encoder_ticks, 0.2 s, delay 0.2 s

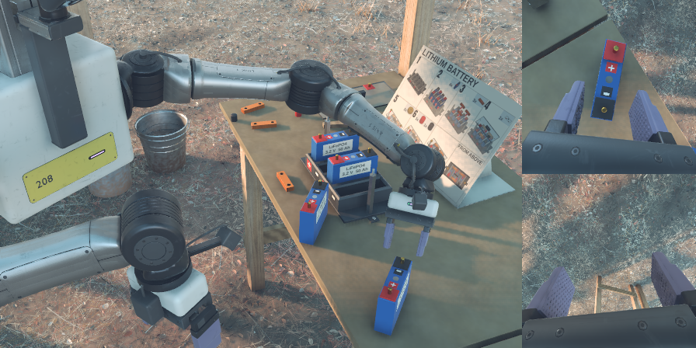R joints 100 31 -84 82 -83 98 -41, 597 -155 1218, 5 6 -100, 100 6 5, 94. L joints 77 53 -87 64 -57 64 -72, 641 384 1011, 20 -59 -78, -95 -33 0, 56. Torso joints 399. Base. Camera 1044 -459 1843, -56 59 -58, 74 67 -3
3187,2397,1090,2985,1104,3159,1586,94,2929,2650,1058,2771,1400,2777,1229,56,399,0,0,2048

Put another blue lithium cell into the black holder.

3186,2398,1090,2985,1103,3158,1585,94,2924,2631,1072,2748,1394,2805,1199,56,400,0,0,2048
